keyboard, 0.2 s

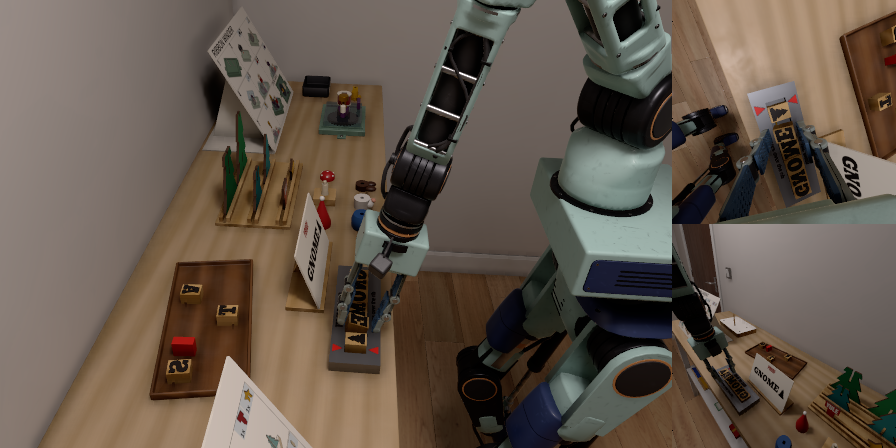R 61 637 661, -23 97 2, -97 -23 6, 45. Base. Camera 1489, 2 57 82, 100 -3 0

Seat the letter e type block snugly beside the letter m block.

> w2 x40
